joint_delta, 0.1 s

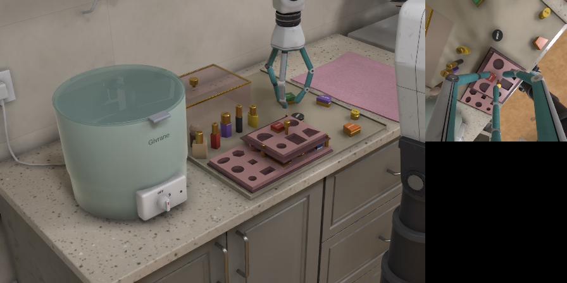R joints 68 45 -68 109 -102 100 67, 441 -133 132, -3 1 -100, -99 13 3, 36, tips 0 -24 199, 21 12 199, -21 12 199. Torso joints 434. Base. Camera -388 1062 879, 58 -63 -51, -75 -66 -4

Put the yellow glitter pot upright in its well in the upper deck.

R503607515556534496461493t500501500i499499500m501500500 B500500500
